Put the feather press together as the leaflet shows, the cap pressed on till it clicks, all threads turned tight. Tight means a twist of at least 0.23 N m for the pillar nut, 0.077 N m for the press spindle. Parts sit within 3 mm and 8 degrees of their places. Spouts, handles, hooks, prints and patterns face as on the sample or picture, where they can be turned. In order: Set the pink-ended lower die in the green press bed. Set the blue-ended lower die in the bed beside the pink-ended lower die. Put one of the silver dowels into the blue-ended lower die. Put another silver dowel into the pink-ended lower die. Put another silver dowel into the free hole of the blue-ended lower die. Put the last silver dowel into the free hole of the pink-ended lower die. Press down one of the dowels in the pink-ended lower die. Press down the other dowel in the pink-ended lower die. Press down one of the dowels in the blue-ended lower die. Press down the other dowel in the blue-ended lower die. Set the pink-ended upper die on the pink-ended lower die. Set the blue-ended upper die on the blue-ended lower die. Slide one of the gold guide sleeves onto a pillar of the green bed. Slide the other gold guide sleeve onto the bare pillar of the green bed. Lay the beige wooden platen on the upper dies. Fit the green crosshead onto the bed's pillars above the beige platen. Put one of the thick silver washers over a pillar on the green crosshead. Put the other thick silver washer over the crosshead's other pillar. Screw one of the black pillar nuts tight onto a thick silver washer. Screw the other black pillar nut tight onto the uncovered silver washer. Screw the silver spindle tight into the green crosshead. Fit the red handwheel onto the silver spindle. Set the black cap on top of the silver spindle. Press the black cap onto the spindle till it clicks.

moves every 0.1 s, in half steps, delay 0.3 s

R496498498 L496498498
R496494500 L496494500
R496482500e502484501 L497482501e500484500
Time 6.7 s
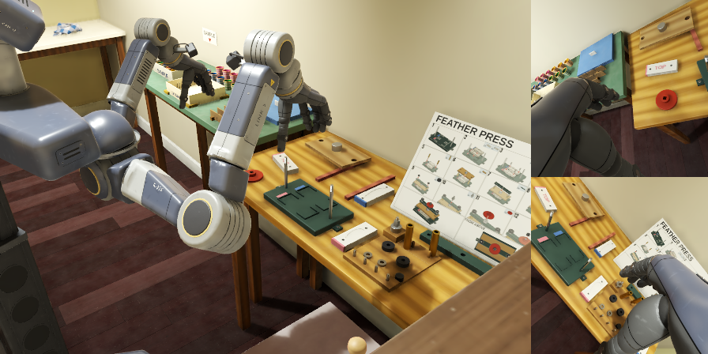C531 R511607468500600500559500581096t515488623i521606624m504606625r487607622l472604602e473612400 L446620561500600500442500419096t515512623i521394624m504394625r487393622l472396602e404621492

R497466501e500468500 L497468501e500468500
R498454499e502458501 L496454498e500458500
R496446498e503452503 L496446498e501452503
R496446498e503452503 L496446500e501452503
R496456500e502458501 L496456500e500458500
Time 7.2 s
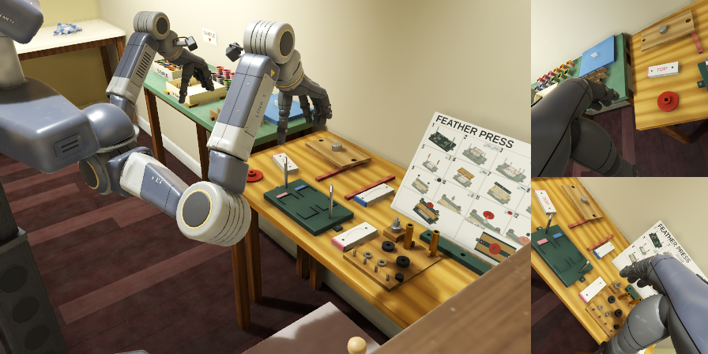C531 R511601468500600500559500581096t515488623i521606624m504606625r487607622l472604602e473605400 L446614561500600500442500419096t515512623i521394624m504394625r487393622l472396602e404615492

R496458500e500460500 L496460500e500460500
R498458499e500460500 L498460499e500460500
R496460498e500462500 L496460498e500462500
R496460500e500464500 L496460498e500462500
R496464500e500466500 L496464500e500464500
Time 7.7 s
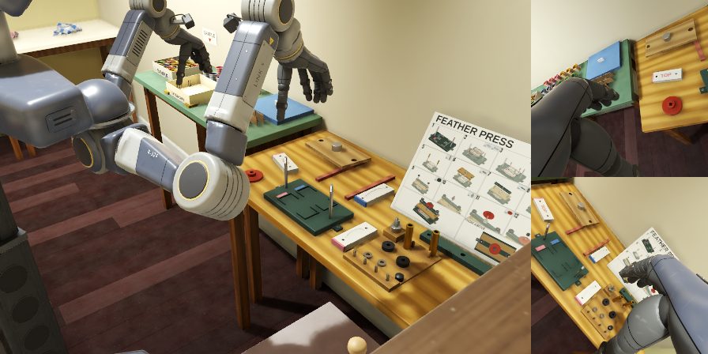C531 R511588468500600500559500581096t515488623i521606624m504606625r487607622l472604602e473593400 L446601562500600500442500419096t515512623i521394624m504394625r487393622l472396602e405602492

R496474500e498474499 L497476501e496472498
Re497486497
L496498498
R498498499 L496498498
hold
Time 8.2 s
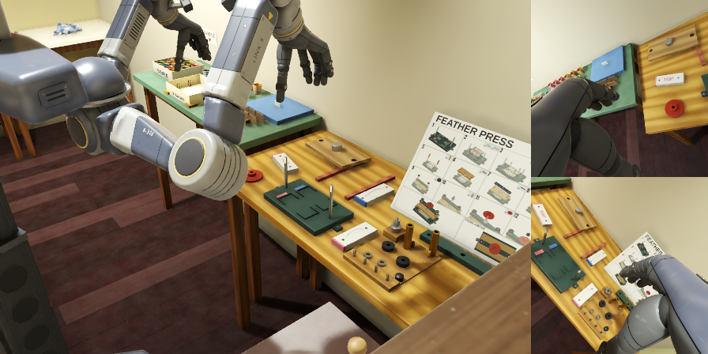C531 R511581468500600500559500581096t515488623i521606624m504606625r487607622l472604602e473585399 L446594562500600500442500419096t515512623i521394624m504394625r487393622l472396602e404594492

hold
hold
L495496502501500498500
L493492510502498496500
L488488521505496494500e504508520
L485482533507492490500e505516531
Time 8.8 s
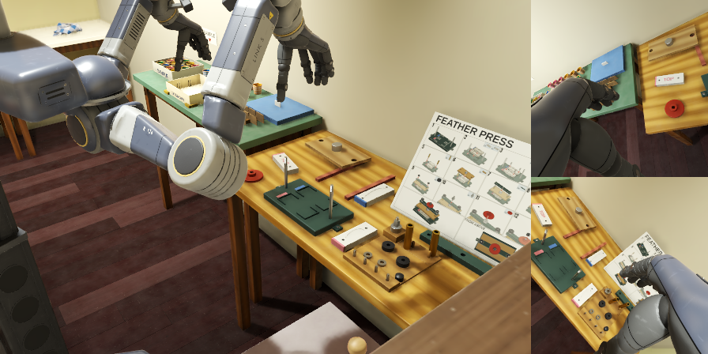C531 R511581468500600500559500581096t515488623i521606624m504606625r487607622l472604602e473585399 L446594562500600500442500419096t515512623i521394624m504394625r487393622l472396602e404594492

L481476542509492486500e506516536
L475470548511492485500e506518545
L468464554515490483500e504524553
L465458556517490482500e502530563
L460452557523490480500e498532572
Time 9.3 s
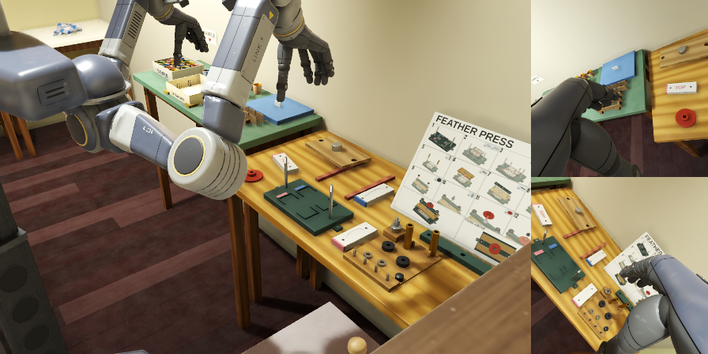C531 R511581468500600500559500581096t515488623i521606624m504606625r487607622l472604602e473585399 L444590569507600505446508416096t515512623i521394624m504394625r487393622l472396602e405597497

L457450555524492480500e492538574
L454446551529494480500e486534582
L453444544533496482500e478540585
L454448532535500486500e470542588
L458454520536504490500e461542590
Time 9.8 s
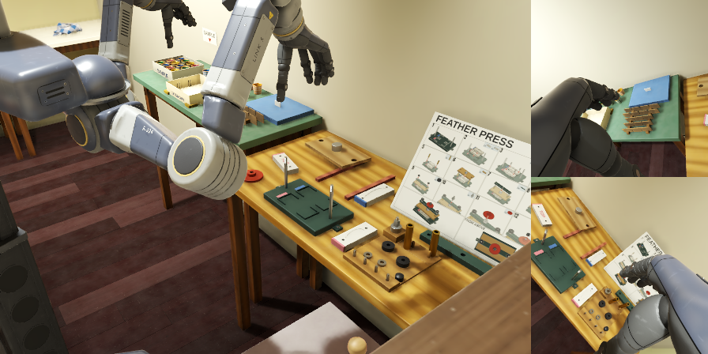C531 R511581468500600500559500581096t515488623i521606624m504606625r487607622l472604602e473585399 L436578585522594524456532416096t515512623i521394624m504394625r487393622l472396602e405605515

L463462509536508493500e452544590
L470474499536510499500e442544588
L479490493533514504500e433542583
L486504491531518510500e424536579
L490522493524518515500e420532573
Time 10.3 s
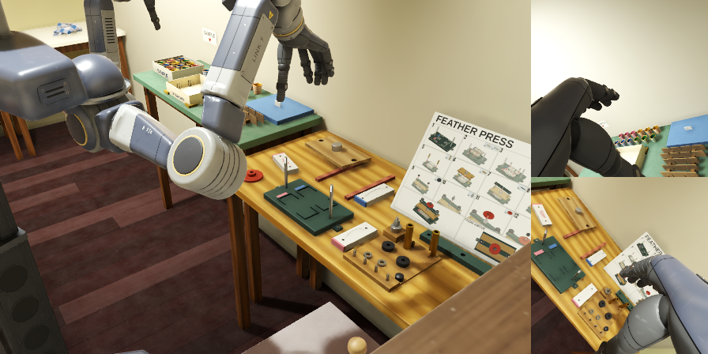C531 R511581468500600500559500581096t515488623i521606624m504606625r487607622l472604602e473585399 L425564594534576555460565435096t515512623i521394624m504394625r487393622l472396602e393618544

L494538499515516520500e416526567
L497552507510516522500e410520560
L494564517502514523500e408518552
L489574524495512524500e406514545
L483584527490510526500e405510538
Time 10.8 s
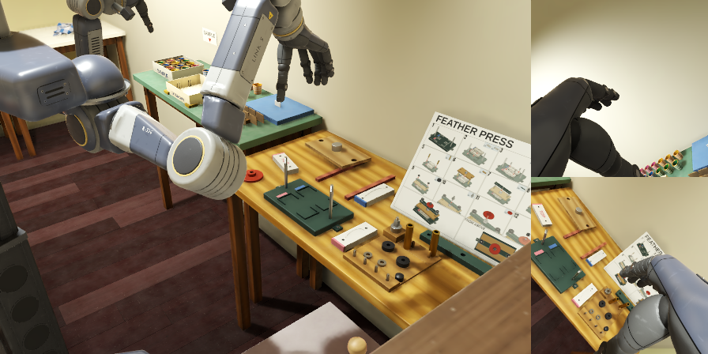C531 R511581468500600500559500581096t515488623i521606624m504606625r487607622l472604602e473585399 L423569593533567566442570458096t515512623i521394624m504394625r487393622l472396602e370627563

L474590528486508525500e405510529
L466596526481506522500e406510518
L461598522476504522500e409508511
L456598515475504521500e412506503
L452596509472502518500e418508497
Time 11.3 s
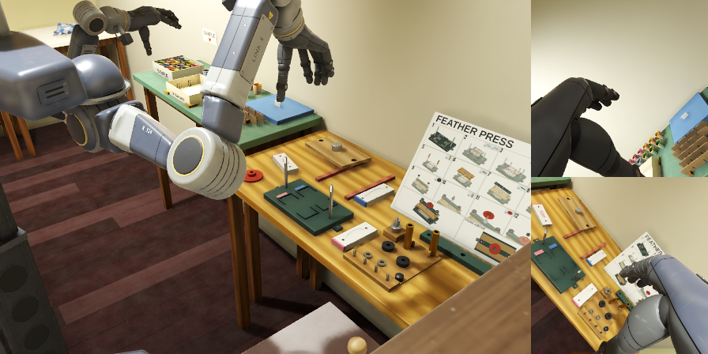C531 R511581468500600500559500581096t515488623i521606624m504606625r487607622l472604602e473585399 L418592599522578559424552460096t515512623i521394624m504394625r487393622l472396602e344630572

L449592505471500515500e422508492
L447586500470500513500e429506487
L450578494471498511500e434504485
L452570489472498509500e441502484
L456562486472498507500e448504483
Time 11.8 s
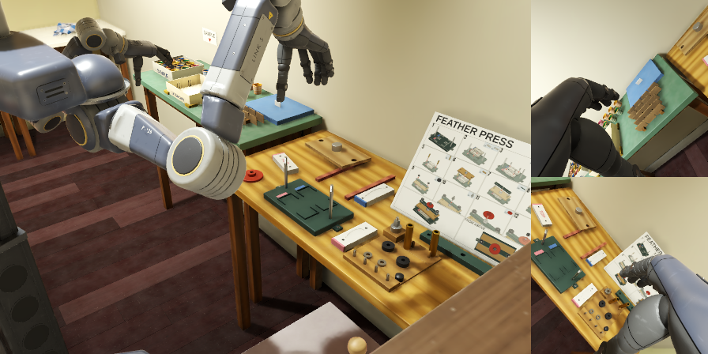C531 R511581468500600500559500581096t515488623i521606624m504606625r487607622l472604602e473585399 L406619602509593536416526452096t515512623i521394624m504394625r487393622l472396602e322633571

L458554485476496504500e456504480
L466546484479496503500e462502482
L470538484481498502500e469500486
L475530488484498501500e475500486
L480522491488498501500e483500490
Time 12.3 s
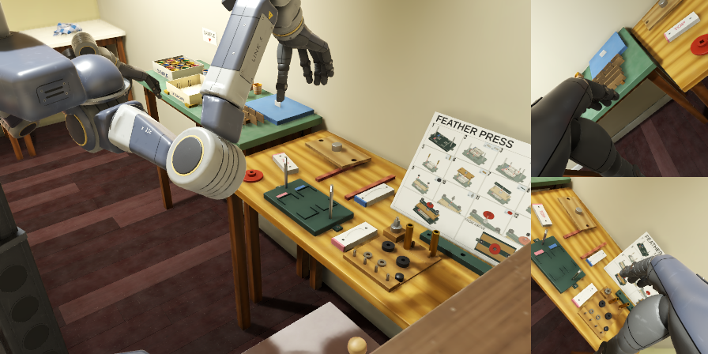C531 R511581468500600500559500581096t515488623i521606624m504606625r487607622l472604602e473585399 L395636598502599514416509446096t515512623i521394624m504394625r487393622l472396602e310634566

L486514491492498503500e489500495
L490508493495498502500e495500497
hold
hold
hold
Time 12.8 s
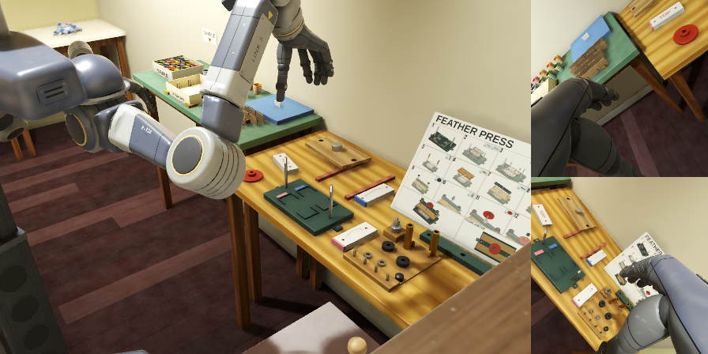C531 R511581468500600500559500581096t515488623i521606624m504606625r487607622l472604602e473585399 L389644594500600501417500444096t515512623i521394624m504394625r487393622l472396602e303634563

hold
L498498499
L496498498
L496498498
hold
L498498499
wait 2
B504497497
B512492492
B521486487
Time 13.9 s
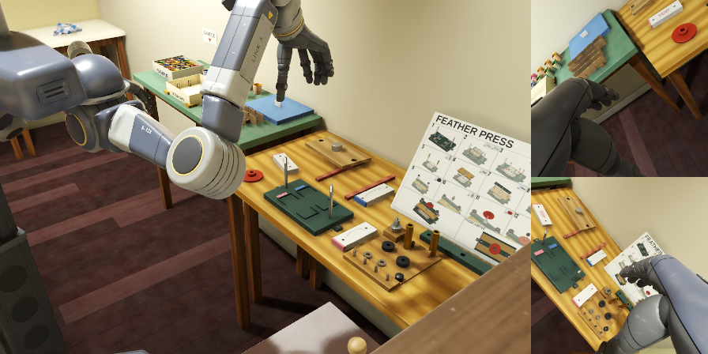C531 R511581468500600500559500581096t515488623i521606624m504606625r487607622l472604602e473585399 L389644594500600500417500443096t515512623i521394624m504394625r487393622l472396602e303634563

B529480482
B536475478
B542471474
B547467470
B551464467
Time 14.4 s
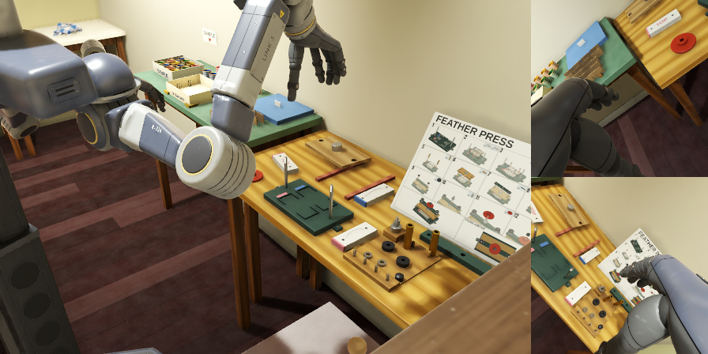C531 R519580466500600500561500579096t515488623i521606624m504606625r487607622l472604602e480585399 L401644596500600500416500447096t515512623i521394624m504394625r487393622l472396602e316634568

B553462466
B555461465
B555461465
B554462465
B551464467
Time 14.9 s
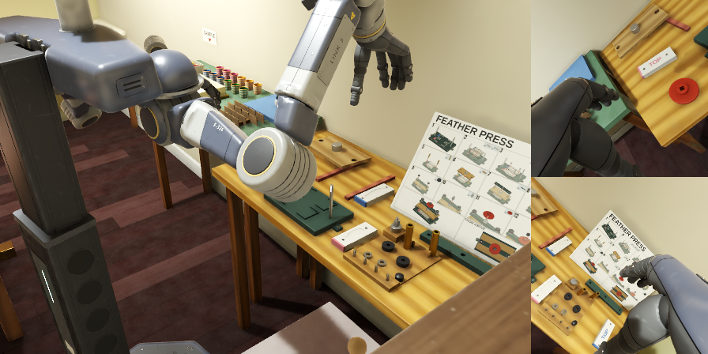C531 R553581457500600500571500570096t515488623i521606624m504606625r487607622l472604602e507585394 L453644601500600500409500458096t515512623i521394624m504394625r487393622l472396602e369634585

B547467470
B542471473
B536475477
B530479481
B522485486
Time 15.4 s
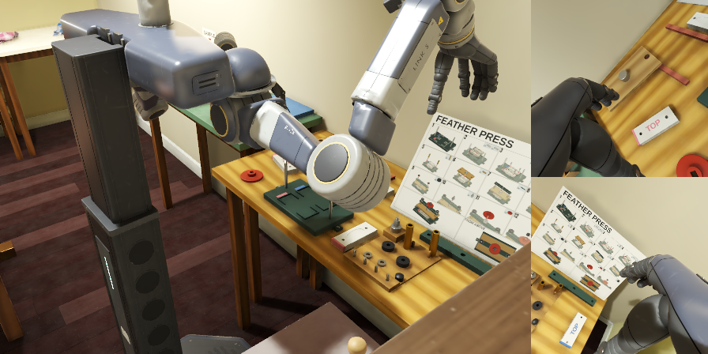C531 R582581444500600500579500562096t515488623i521606624m504606625r487607622l472604602e525585388 L498644599499600500405499468096t515512623i521394624m504394625r487393622l472396602e407634592

B514491491
hold
hold
hold
hold
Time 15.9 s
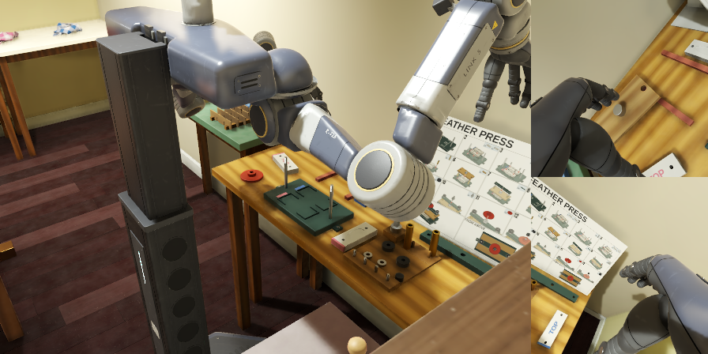C531 R597581435499600500583500556096t515488623i521606624m504606625r487607622l472604602e537585384 L525644595499600500403499475096t515512623i521394624m504394625r487393622l472396602e432634595

hold
hold
hold
hold
hold
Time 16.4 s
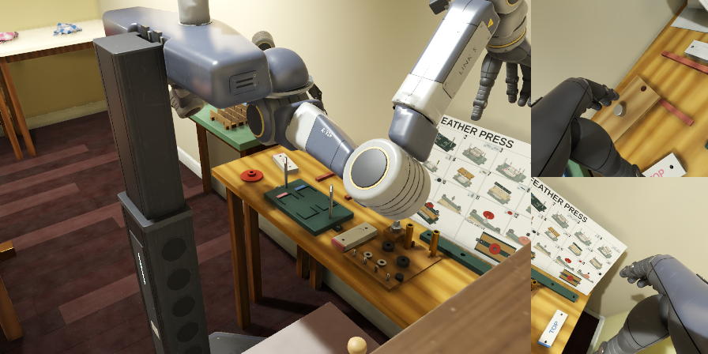C531 R596581436500600500583500556096t515488623i521606624m504606625r487607622l472604602e537585384 L523644595500600500403500475096t515512623i521394624m504394625r487393622l472396602e432634595

hold
R508514521t500504501i500496501m500496500r500496500l500497502
R518532544t500512501i500488501m500488500r500488500l500491505
R523550562t500511501i500487501m500488500r500488500
R520562572500498500500t500513500i500489500m500488500r500488500l501491504
